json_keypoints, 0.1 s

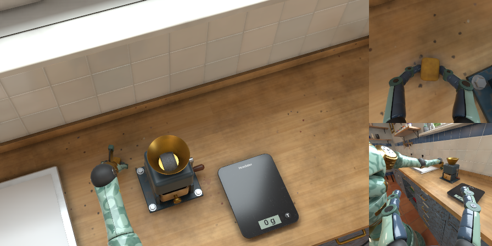R 316 -85 232, -11 99 -7, 99 12 4, 83, tips 0 -50 96, 0 49 97. L 435 615 14, 54 18 -82, 32 -95 0, 23, tips 0 16 96, 0 -17 97. Camera -40 196 1441, 42 19 -89, 43 -90 2
{"right": {"points": [329.8, -204.4, 240.1, 265.1, -91.4, 229.5, 367.5, -79.5, 233.7], "thumb": [0.0, -49.5, 96.4], "index": [0.0, 49.0, 96.9]}, "left": {"points": [369.7, 593.4, 112.8, 441.8, 595.1, 14.5, 428.0, 635.6, 14.3], "thumb": [0.0, 16.4, 96.5], "index": [0.0, -17.3, 97.1]}}

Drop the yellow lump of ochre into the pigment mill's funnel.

{"right": {"points": [329.8, -204.3, 240.0, 265.1, -91.3, 229.4, 367.5, -79.4, 233.8]}, "left": {"points": [369.4, 593.9, 114.3, 438.6, 603.7, 16.0, 430.4, 627.9, 15.9], "thumb": [0.0, -2.6, 87.5], "index": [0.0, 10.7, 82.1]}}
